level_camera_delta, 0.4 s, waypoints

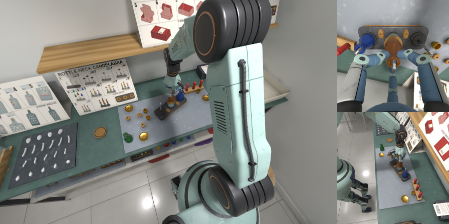R 21 574 516, 0 100 0, -98 0 -21, 20, tips 0 -16 146, 16 9 146, -17 10 146. Base. Head -20 57. Camera 746, 0 84 54, 100 0 0

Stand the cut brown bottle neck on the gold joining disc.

R500507500500500500485t500515492i481488489m519490489
